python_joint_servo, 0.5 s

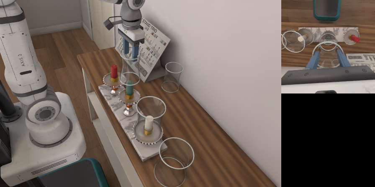R joints -7 -5 115 0 69 -1, 423 41 385, 0 0 -100, -13 99 0, 52. Torso joints 480. Base. Camera 117 -595 865, 36 62 -70, 89 -45 6
arm.servo_j([-0.115, -0.081, 2.009, -0.003, 1.212, -0.017])
arm.gripper.move(0.052)
torso.move(0.480)
base.move(0.000, 0.000, 0.000)

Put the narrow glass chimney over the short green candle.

arm.servo_j([-0.118, 0.000, 2.161, -0.004, 0.981, -0.013])
arm.gripper.move(0.054)
